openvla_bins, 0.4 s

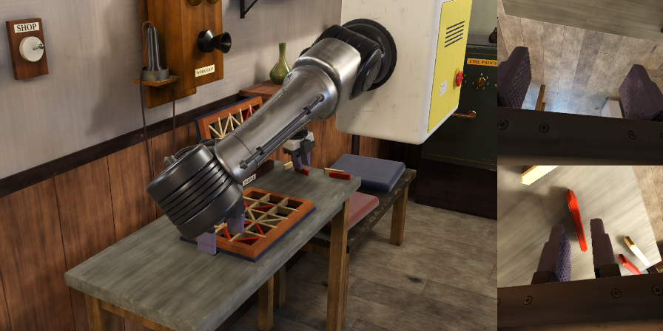R 176 -8 1816, 17 87 45, 80 -39 45, 24. L -56 146 1121, 1 93 36, 52 -31 80, 94. Camera 668, -1 -94 -35

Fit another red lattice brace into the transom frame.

128 139 135 128 128 128 64 128 128 128 128 128 128 255
